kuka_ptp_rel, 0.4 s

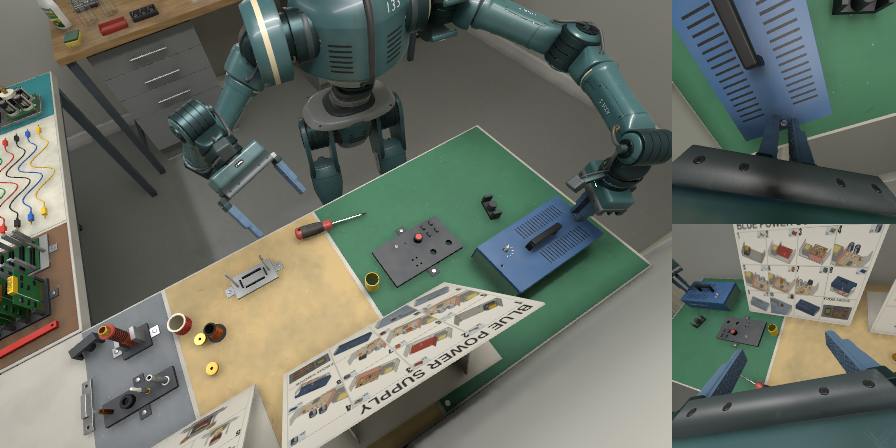R joints 16 45 19 129 -106 94 -5, 432 -294 257, 63 43 -64, 57 -82 1, 110. L joints 73 44 -73 65 -103 89 -93, 569 354 76, 1 -1 -100, -93 36 -1, 14. Torso joints 442. Base. Camera 800 -251 747, -52 8 -85, 31 95 -9

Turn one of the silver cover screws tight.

L: PTP_REL {A1 -1.51, A2 -0.24, A3 2.65, A4 0.10, A5 -1.66, A6 0.80, A7 50.79}
